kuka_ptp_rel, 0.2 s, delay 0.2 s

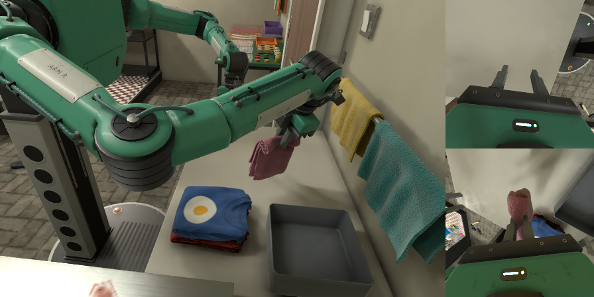R joints 73 30 -69 78 92 -94 13, 655 -135 214, -19 29 -94, 50 -79 -34, 14. L joints 72 47 -91 113 78 -70 -24, 509 157 113, 0 -21 -98, -100 -1 0, 50. Torso joints 685. Base. Camera 561 -734 571, -8 83 -55, 99 11 3

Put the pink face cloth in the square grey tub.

R: PTP_REL {A1 0.10, A2 1.34, A3 0.85, A4 -2.37, A5 -0.69, A6 0.66, A7 2.57}
R: GRIP(7.5)
